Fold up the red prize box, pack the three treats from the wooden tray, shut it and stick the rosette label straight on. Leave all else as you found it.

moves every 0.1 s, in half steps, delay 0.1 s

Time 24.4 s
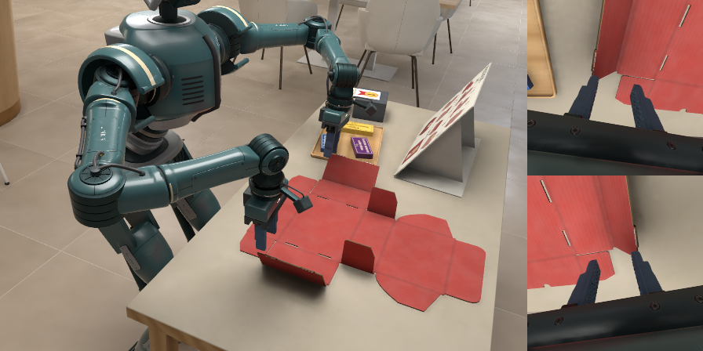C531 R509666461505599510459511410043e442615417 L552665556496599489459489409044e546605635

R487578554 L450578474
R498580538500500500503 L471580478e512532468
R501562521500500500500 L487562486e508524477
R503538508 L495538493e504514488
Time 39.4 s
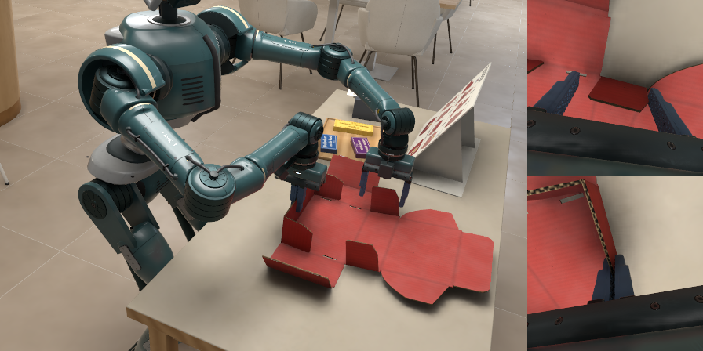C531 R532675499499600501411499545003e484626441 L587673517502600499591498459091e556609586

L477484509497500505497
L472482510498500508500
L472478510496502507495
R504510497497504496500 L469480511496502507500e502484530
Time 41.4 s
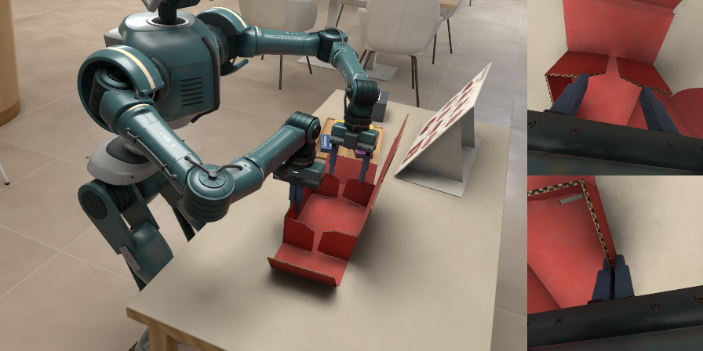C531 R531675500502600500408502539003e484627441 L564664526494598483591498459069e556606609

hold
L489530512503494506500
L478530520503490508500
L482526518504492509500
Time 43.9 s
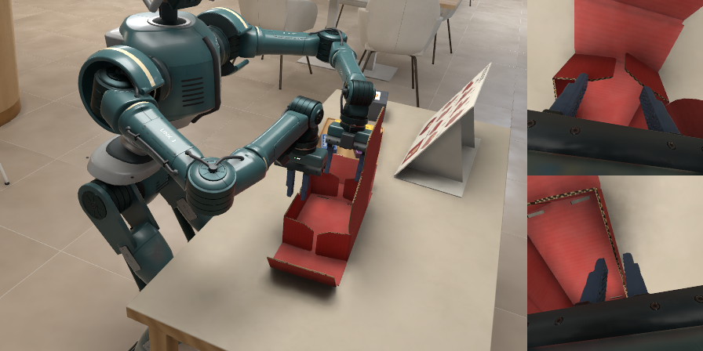C531 R531661496502600501406502533022e483620438 L562665528493598484593501464070e555606611

R501480403506436485500
R503496395507428483494
R504502389507424483500
R505502392506424485496
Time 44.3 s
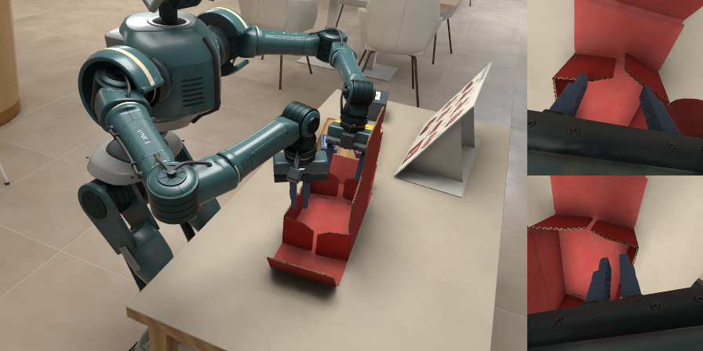C531 R531659474511599509402513484013e466618425 L562665528493598484593501464070e555606611

R507502391506426485500
R511502393507426483500
R514504392507424483500
R515506393505424482492
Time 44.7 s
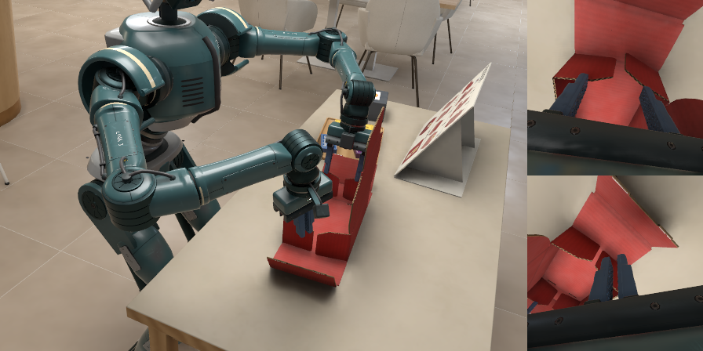C531 R533659451514596522426525437008e453617419 L562665528493598484593501464070e555606611

R518514397505426482500
R516532414506436485500
R513560450503458490500
R509582482500478496500
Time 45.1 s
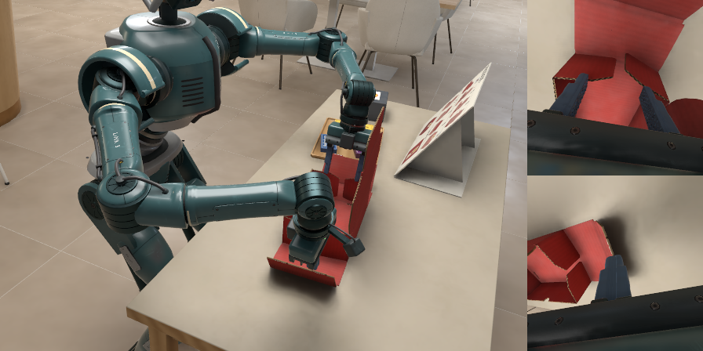C531 R535666434513594532463535414000e454620420 L562665528493598484593501464070e555606611

R507592504
R504580509498498499500
R503544508
hold
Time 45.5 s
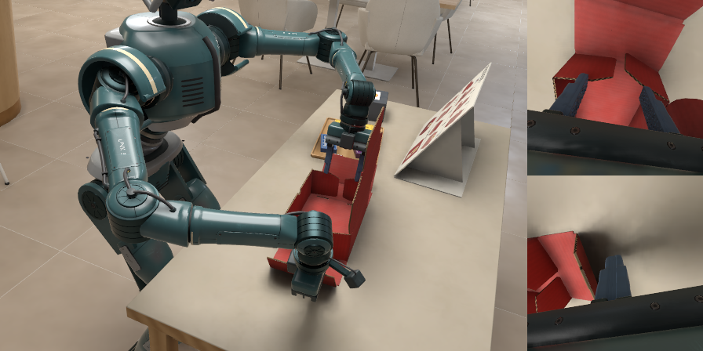C531 R536681434512594532466535412000e455625422 L562665528493598484593501464070e555606611

hold
hold
R508508515497500501500
R512514533492500503500
R516516547483500507500
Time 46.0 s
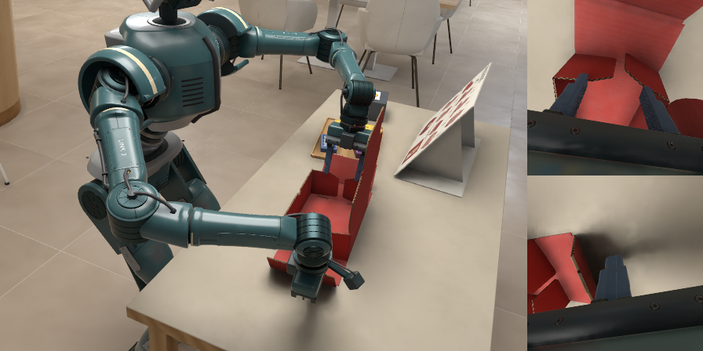C531 R537682437512594531466533412000e456626423 L562665528493598484593501464070e555606611

R520514549477500509500
R518508543482500509500
R514500534489500503500
R509480523496502495500
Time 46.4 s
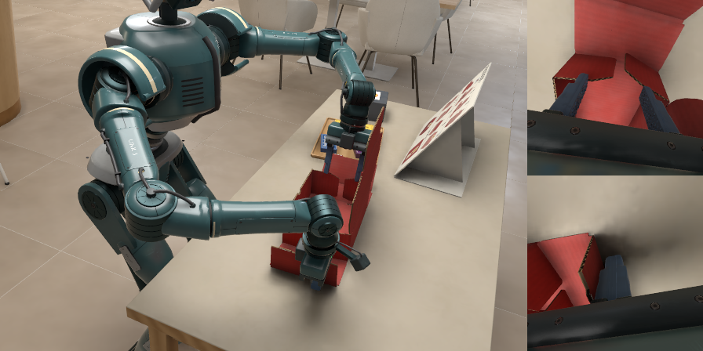C531 R541684446507598518465519408000e463626425 L562665528493598484593501464070e555606611

R506458519502502488513
R509442523505504478500
R510442528506504471527
R513448536504504471500
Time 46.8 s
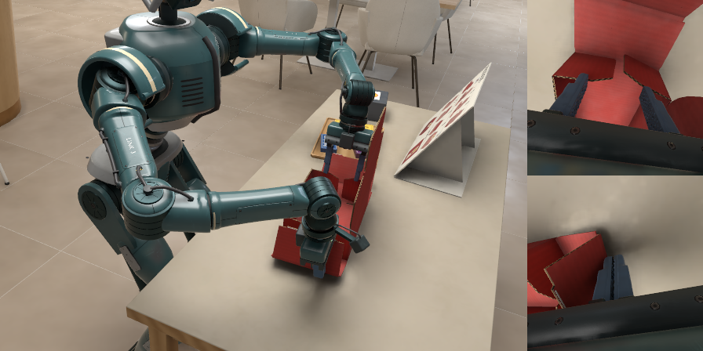C531 R542676448515597517464521409006e460624423 L561665528493598484593501464070e555606611

R514454541505504473527
R512456533503506477500
R507456522500506482523
R511464526494504486500
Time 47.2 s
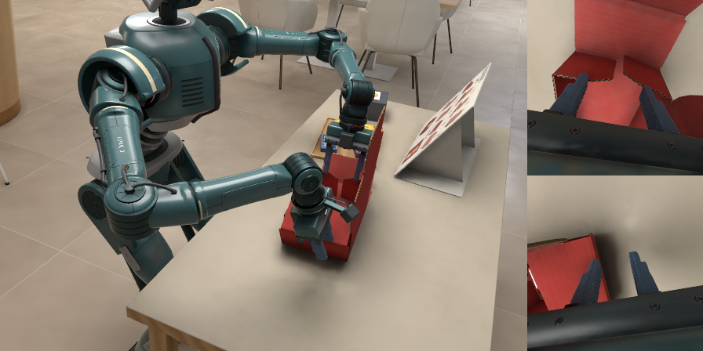C531 R544665455537592517466530411046e454622421 L561665529493598484593501464069e555606612

R517478541490504488513
R524496558487504491500
R526510563487504491490
R526522563491502495500
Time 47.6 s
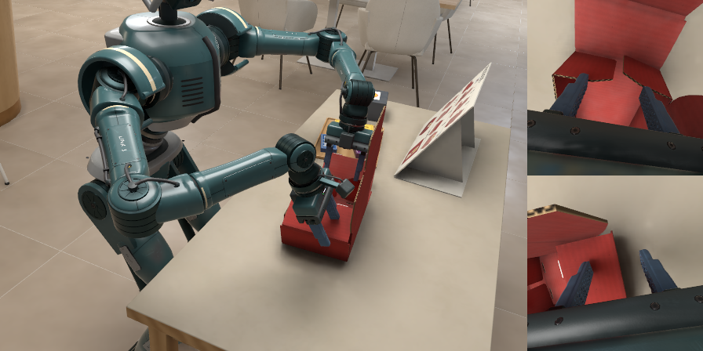C531 R548661465545589508465526410063e460623423 L561665528493598484593501464069e555606611

R522530557493500501489
R514542534491500504500
R504548509488500505486
R497548492486500506500
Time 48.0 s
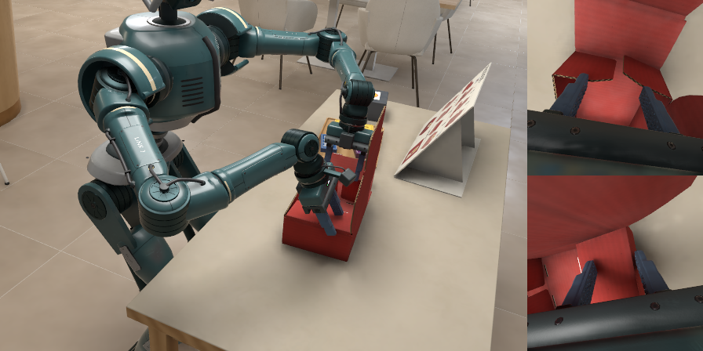C531 R551667474545589502465519409047e468626428 L561665528493598484593501464069e555606611

R496544487485498508476
R495534484483500507500
R496526482483500507479
R496526482485500508500
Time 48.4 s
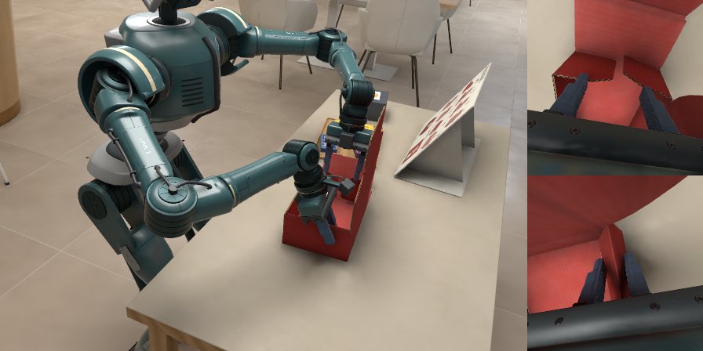C531 R551674472542591493465509407023e469627429 L561665528493598484593501464069e555606611

R497526485490500506500
R497524489
hold
hold
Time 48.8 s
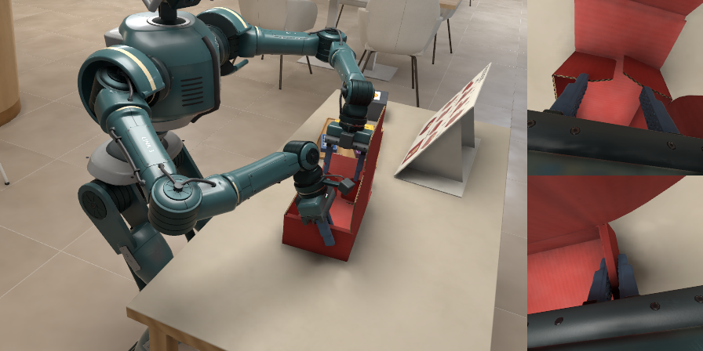C531 R550675470540591486465501406010e471627430 L561665528493598484593501464069e555606611

R498520490500502504497
hold
hold
hold
